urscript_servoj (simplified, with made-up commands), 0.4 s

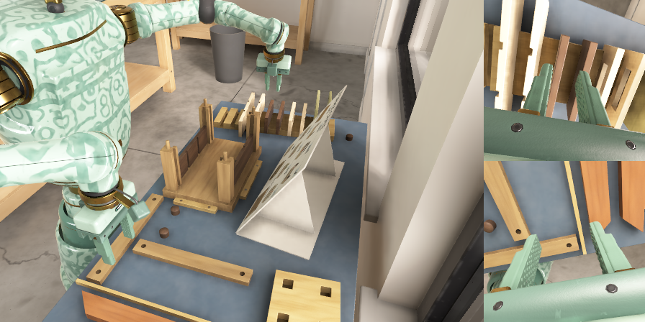R joints 123 72 -120 117 -117 97 13, 421 -362 155, 0 -1 -100, -1 -100 1, 56. L joints 102 59 -98 85 118 -111 -22, 529 438 145, -2 21 -98, 100 8 -1, 27. Torso joints 293. Base. Camera 774 -705 682, -24 76 -60, 95 30 0
right: servoj([2.1503, 1.2644, -2.0885, 2.0425, -2.0343, 1.7003, 0.2316])
right: rq_move(126)
left: servoj([1.7755, 1.0256, -1.7106, 1.4861, 2.0511, -1.9378, -0.3925])
left: rq_move(192)
set_torso([0.293])
set_base([0.000, 0.000, 0.0000])

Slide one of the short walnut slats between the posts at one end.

left: servoj([1.7485, 1.0359, -1.7082, 1.4900, 2.0196, -1.9059, -0.4094])
